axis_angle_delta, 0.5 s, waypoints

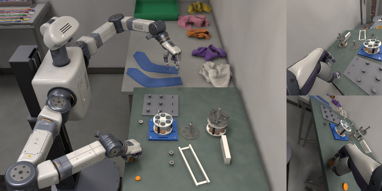R 366 -284 26, 2 2 -100, 66 75 3, 8, tips 15 28 125, 16 59 126, 7 43 69, -10 40 61, -21 40 56. L 560 187 182, 0 -31 -95, -82 54 -17, 23, tips 15 -21 124, 15 -74 126, 7 -43 74, -10 -40 66, -22 -39 60. Camera 495 -1082 1069, -6 76 -65, 100 4 -4

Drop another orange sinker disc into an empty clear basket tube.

right position: 4.5 4.6 5.7; rotation: 0.00 -0.02 -1.00 18.1; gripper: 0.0; thumb: 0.1 0.7 -0.1; index: 0.1 -0.5 -0.2; middle: 0.0 0.0 0.0; ring: 0.0 0.1 -0.1; little: 0.1 0.1 -0.1
left position: 0.0 0.0 0.0; gripper: 2.3; thumb: 0.0 0.0 0.0; index: 0.0 0.0 0.0; middle: -0.1 -0.1 0.0; little: 0.0 0.0 0.0
